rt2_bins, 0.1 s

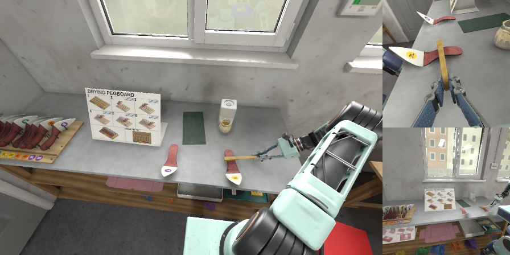R 455 -157 41, -7 79 -60, 99 15 8, 13. Base. Head 6 49. Camera -2 143 762, 66 7 -75, 10 -99 0

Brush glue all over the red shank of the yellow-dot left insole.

0 130 116 128 128 128 128 238 128 128 128 128 128
